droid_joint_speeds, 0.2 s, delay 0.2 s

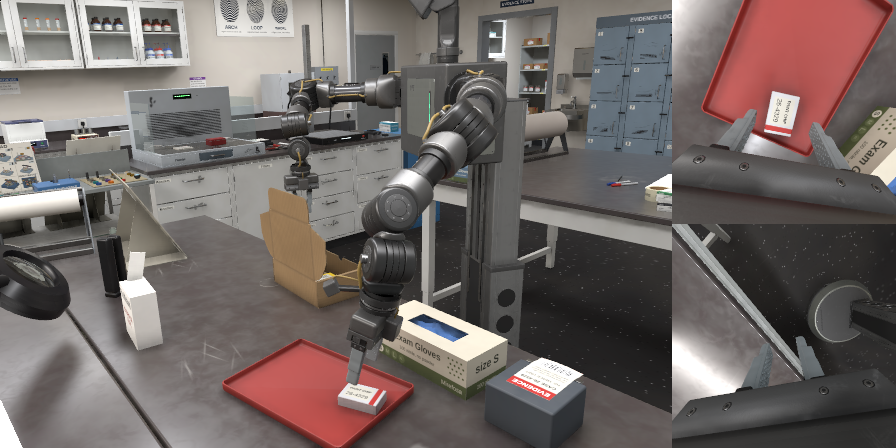R joints 91 35 -112 112 -70 -7 74, 461 -243 132, 0 0 -100, -100 -4 0, 34. L joints 83 60 -129 45 -41 37 -128, 502 688 82, 18 -16 -97, -63 -77 0, 74. Torso joints 940. Base. Camera 709 1490 582, -20 -94 -28, -98 22 -4

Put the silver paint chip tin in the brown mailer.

[0.00, 0.02, 0.00, 0.03, 0.00, -0.01, 0.01, 0.69, -0.30, -0.13, 0.07, -0.25, 0.23, 0.10, 0.10, 0.33, 0.000, 0.000, 0.000, 0.00]
